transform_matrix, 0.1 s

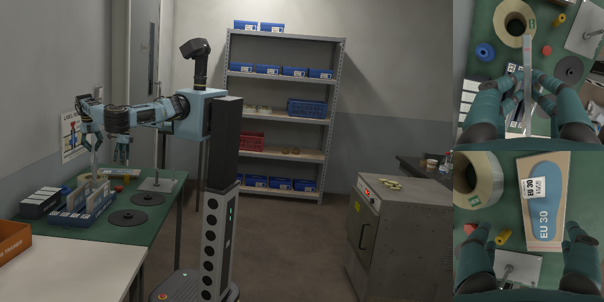R 498 24 936, -1 16 -99, 40 -90 -16, 112, tips 19 -66 131, 19 66 131, -19 66 131, -19 -66 131. L 423 321 1070, 0 -23 -97, -79 -60 14, 7, tips 19 10 131, 19 -13 131, -19 -13 131, -19 10 131. Base. Camera -783 1649 1533, 36 -90 -25, -92 -39 8
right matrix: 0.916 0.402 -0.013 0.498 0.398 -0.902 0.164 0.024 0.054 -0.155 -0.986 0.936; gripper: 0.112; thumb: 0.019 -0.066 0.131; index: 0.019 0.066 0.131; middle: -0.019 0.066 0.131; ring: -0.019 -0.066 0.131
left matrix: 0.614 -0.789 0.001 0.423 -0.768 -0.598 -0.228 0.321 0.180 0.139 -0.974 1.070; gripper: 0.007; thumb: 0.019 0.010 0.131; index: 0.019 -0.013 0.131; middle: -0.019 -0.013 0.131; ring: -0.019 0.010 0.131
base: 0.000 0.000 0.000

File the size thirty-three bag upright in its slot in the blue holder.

right matrix: 0.875 0.484 -0.005 0.528 0.484 -0.875 0.007 0.018 0.000 -0.009 -1.000 0.917; ring: -0.019 -0.065 0.132
left matrix: 0.397 -0.918 0.014 0.423 -0.912 -0.396 -0.105 0.395 0.102 0.029 -0.994 1.057; gripper: 0.000; thumb: 0.019 -0.001 0.127; index: 0.019 0.004 0.124; middle: -0.019 0.004 0.123; ring: -0.019 -0.005 0.123
